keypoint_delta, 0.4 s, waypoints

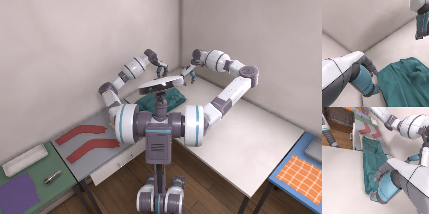R 176 1072 1493, 16 99 1, -98 16 -11, 36, tips 22 30 153, 29 87 155, 6 86 154. L -49 1089 1635, -8 99 -7, -74 -11 -67, 34, tips 22 -32 153, 30 -85 154, 6 -87 154. Base. Camera 1292, -3 66 75, 100 5 0

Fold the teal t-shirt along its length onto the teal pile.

R486543551478505534493499486i500500500m500501500 L529536527503502504510498511t500501500i500499500m500501501
